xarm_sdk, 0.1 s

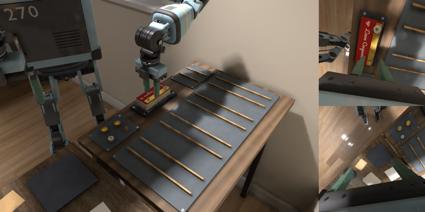R 425 -80 254, 0 0 -100, 0 100 0, 110. L 265 313 80, 0 0 -100, 87 50 0, 38. Base. Camera 976 110 627, -73 24 -64, 32 95 -2
right.set_servo_cartesian([424.7, -80.0, 254.3, -180.0, 0.0, 180.0])
right.set_gripper_position(850)
left.set_servo_cartesian([265.3, 313.3, 80.4, -179.9, -0.3, 119.8])
left.set_gripper_position(295)
base.move(0.0, 0.0, 0.0)

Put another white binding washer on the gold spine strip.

right.set_servo_cartesian([424.7, -80.1, 254.5, -180.0, 0.0, 180.0])
left.set_servo_cartesian([294.8, 265.9, 80.0, -180.1, -0.3, 119.8])
base.move(0.0, 0.1, 0.0)
